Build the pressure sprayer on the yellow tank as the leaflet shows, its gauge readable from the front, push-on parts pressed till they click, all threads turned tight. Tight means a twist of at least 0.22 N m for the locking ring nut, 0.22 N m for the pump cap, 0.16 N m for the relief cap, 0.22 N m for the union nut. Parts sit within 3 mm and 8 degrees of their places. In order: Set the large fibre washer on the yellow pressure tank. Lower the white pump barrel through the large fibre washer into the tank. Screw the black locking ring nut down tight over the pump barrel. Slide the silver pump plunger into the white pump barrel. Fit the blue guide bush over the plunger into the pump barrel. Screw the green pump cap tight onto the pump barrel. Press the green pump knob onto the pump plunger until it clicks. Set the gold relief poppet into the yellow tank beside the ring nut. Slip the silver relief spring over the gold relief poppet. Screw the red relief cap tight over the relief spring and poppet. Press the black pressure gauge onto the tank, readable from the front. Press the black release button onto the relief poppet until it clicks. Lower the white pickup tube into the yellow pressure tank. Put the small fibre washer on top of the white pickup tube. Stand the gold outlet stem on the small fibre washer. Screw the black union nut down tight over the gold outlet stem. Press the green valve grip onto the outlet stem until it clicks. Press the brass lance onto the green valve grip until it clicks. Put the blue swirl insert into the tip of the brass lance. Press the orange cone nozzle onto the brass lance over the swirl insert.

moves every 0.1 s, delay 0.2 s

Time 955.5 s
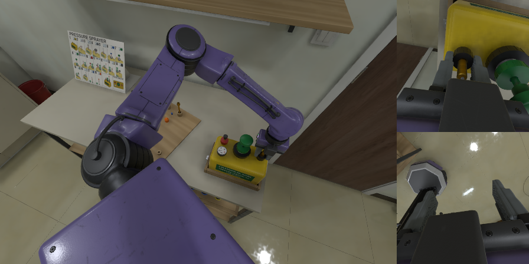C556 R665574188500600499567500426094e583512205 L565647321501600500407501536032e494555346 E548556

L499502497500514501500
L499502497500513501500e499506502
L499502497500513501500
L499502497499511501500
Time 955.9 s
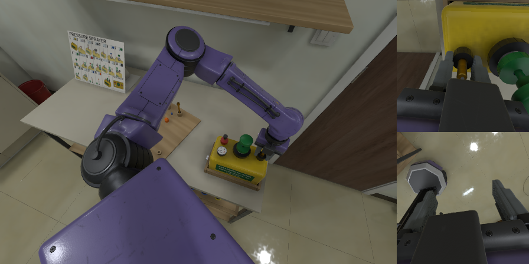C556 R665574188500600499567500426094e583512205 L565647321501600500414500551032e493556347 E548556

L500500500500498500500
hold
hold
hold
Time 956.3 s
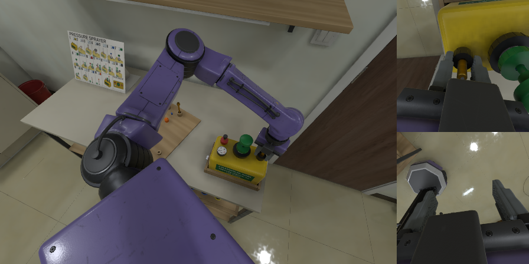C556 R665574188500600500567500426094e583512205 L565647321500600501418500557032e493558347 E548556

hold
L500500500500502500500
L500500500500506500500
L500500499500509500500
L500500499500511500500
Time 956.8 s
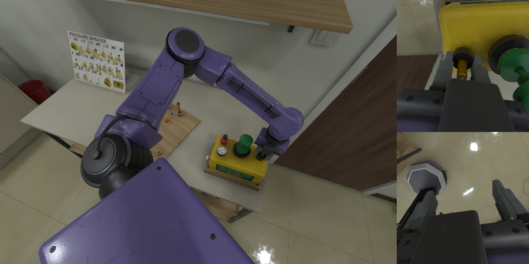C556 R665574188500600500567500426094e583512205 L565647321500600501417500555032e493557347 E548556

L500500499500511500500
L500500499500511500500
L500500499500511500500
L500500499500511500500
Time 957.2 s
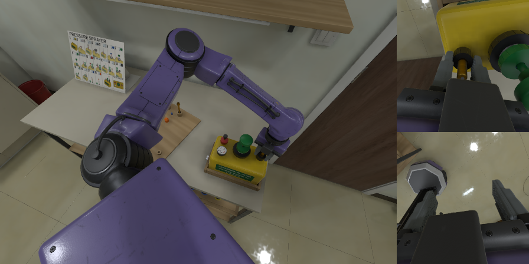C556 R665574188500600499567500426094e583512205 L565647321500600501423500563032e493558347 E548556

hold
hold
hold
L500500500500502500512
